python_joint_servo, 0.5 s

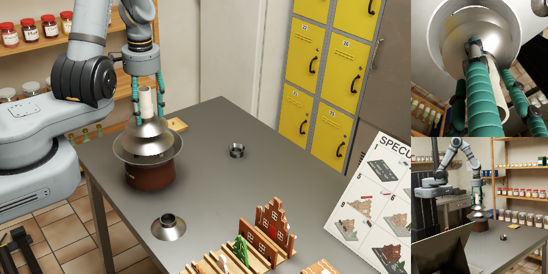R joints -4 -37 25 128 -8 32 29, 436 198 1112, 0 -1 -100, 7 -100 1, 68. Torso joints 976. Base. Camera -31 -774 1748, 47 68 -56, 82 -57 1
arm.servo_j([-0.070, -0.638, 0.435, 2.236, -0.147, 0.550, 0.503])
arm.gripper.move(0.068)
torso.move(0.976)
base.move(0.000, 0.000, 0.000)

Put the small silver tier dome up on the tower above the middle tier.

arm.servo_j([-0.086, -0.615, 0.243, 2.146, -0.236, 0.882, 0.402])
